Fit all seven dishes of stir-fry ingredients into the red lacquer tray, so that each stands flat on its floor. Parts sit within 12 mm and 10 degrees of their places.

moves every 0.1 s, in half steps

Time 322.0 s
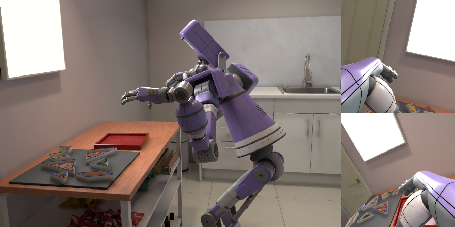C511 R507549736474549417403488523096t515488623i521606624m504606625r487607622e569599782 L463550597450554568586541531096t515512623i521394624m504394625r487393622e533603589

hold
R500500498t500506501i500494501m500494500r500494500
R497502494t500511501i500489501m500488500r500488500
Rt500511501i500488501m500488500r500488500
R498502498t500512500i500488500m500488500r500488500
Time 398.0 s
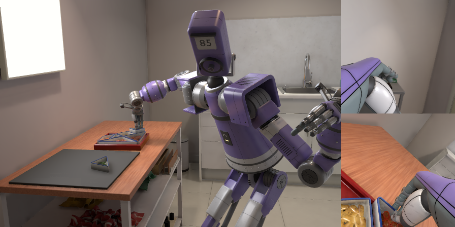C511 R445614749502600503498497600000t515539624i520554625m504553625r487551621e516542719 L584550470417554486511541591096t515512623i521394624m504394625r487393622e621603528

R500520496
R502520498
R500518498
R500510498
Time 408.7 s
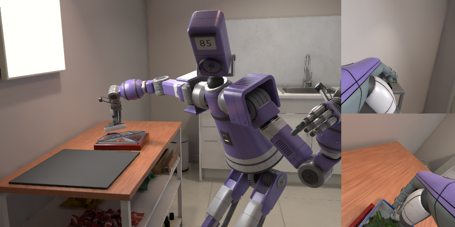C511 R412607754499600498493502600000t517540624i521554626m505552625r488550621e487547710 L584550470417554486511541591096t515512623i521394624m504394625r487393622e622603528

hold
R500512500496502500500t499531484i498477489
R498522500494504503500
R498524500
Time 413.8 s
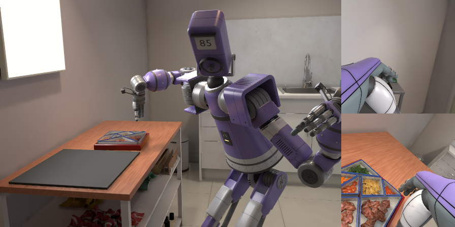C511 R450591713498600495494504600096t515488623i521606624m504606625r487607622e522536719 L584550470417554486511541591096t515512623i521394624m504394625r487393622e621603528

done
